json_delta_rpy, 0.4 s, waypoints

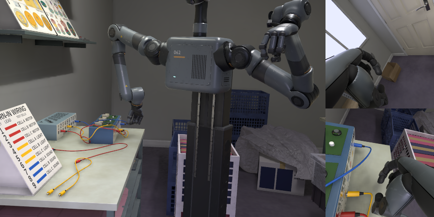R -50 -482 887, 25 -26 -93, -96 -18 -21, 10, tips 17 28 107, 26 65 109, 6 44 75, -13 40 66. L 392 441 1299, 20 -2 -98, -97 10 -20, 10, tips 18 -28 107, 26 -65 109, 6 -44 75, -13 -40 67. Base. Camera 1471 771 1307, -82 -55 -16, -56 82 4

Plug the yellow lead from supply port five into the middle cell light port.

{"right": {"position": {"x": -1.9, "y": 4.5, "z": 1.4}, "rotation": {"roll": 0.0, "pitch": -0.1, "yaw": -0.1}, "thumb": {"thumb_x": 0.1, "thumb_y": -0.3, "thumb_z": 0.0}, "index": {"index_x": -0.4, "index_y": 0.1, "index_z": -0.1}, "middle": {"middle_x": 0.0, "middle_y": 0.1, "middle_z": -0.6}, "ring": {"ring_x": -0.1, "ring_y": 0.0, "ring_z": 0.1}}, "left": {"position": {"x": -0.3, "y": -0.1, "z": -0.3}, "thumb": {"thumb_x": -0.3, "thumb_y": -0.4, "thumb_z": -0.6}, "index": {"index_x": -0.1, "index_y": -0.6, "index_z": -0.5}, "middle": {"middle_x": 0.0, "middle_y": 0.0, "middle_z": -0.1}, "ring": {"ring_x": -0.4, "ring_y": -0.7, "ring_z": -0.5}}}
